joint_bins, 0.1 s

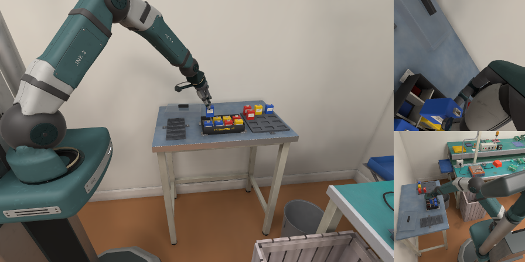R joints -47 39 94 7 -37, 510 472 123, 37 -14 -92, 24 97 -4, 12, tips 15 28 124, 15 66 126, 7 44 64. Torso joints 616. Base. Camera 390 -422 497, 6 87 -49, 100 -8 -3

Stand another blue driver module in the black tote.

127 129 130 125 129 0 128 128 128 128 128 128 128 128 128 128 128 128 128
